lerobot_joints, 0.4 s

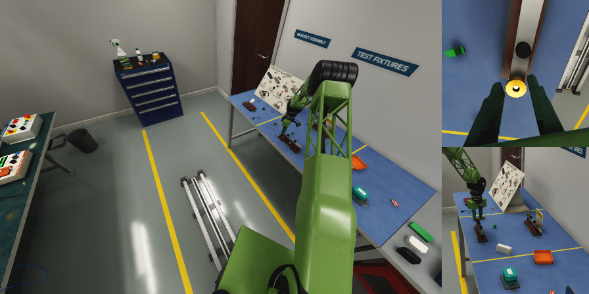R joints -11 63 77 0 40 -68, 1008 177 61, 0 0 -100, -98 19 0, 34. Torso joints 816. Base. Camera 9 230 892, 58 29 -76, 45 -89 0
{"j1.pos": -10.6, "j2.pos": 63.0, "j3.pos": 77.4, "j4.pos": 0.0, "j5.pos": 39.8, "j6.pos": -68.4, "grip.pos": 33, "t1.pos": 815.6, "forward.pos": 0.0, "left.pos": 0.0, "turn_left.pos": 0.0}

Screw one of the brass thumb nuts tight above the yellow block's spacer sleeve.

{"j1.pos": -10.6, "j2.pos": 62.9, "j3.pos": 77.5, "j4.pos": -0.1, "j5.pos": 39.7, "j6.pos": -106.9, "grip.pos": 33, "t1.pos": 815.6, "forward.pos": 0.0, "left.pos": 0.1, "turn_left.pos": 0.0}
